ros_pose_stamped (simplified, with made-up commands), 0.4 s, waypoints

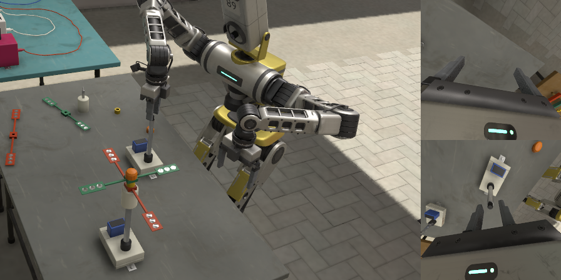R 443 -30 233, 0 0 -100, -93 -36 0, 34. L 400 300 182, 0 0 -100, 0 100 0, 110. Base. Camera 1427 948 1177, -65 -48 -59, -67 72 15
right_pose: {position: {x: 0.4432, y: -0.0303, z: 0.2328}, orientation: {x: -0.825, y: 0.564, z: 0.001, w: 0.002}}
right_gripper: {position: 0.0343}
left_pose: {position: {x: 0.3997, y: 0.3000, z: 0.1819}, orientation: {x: 0.000, y: 1.000, z: 0.000, w: 0.001}}
left_gripper: {position: 0.1100}
base: {forward: 0.0000, left: 0.0000, turn_left: 0.000}

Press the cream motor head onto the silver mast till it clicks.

right_pose: {position: {x: 0.4389, y: -0.0897, z: 0.2481}, orientation: {x: -0.819, y: 0.574, z: -0.001, w: -0.001}}
right_gripper: {position: 0.0663}
left_pose: {position: {x: 0.3998, y: 0.2999, z: 0.1819}, orientation: {x: 0.000, y: 1.000, z: 0.000, w: 0.001}}
base: {forward: -0.0002, left: 0.0000, turn_left: 0.000}
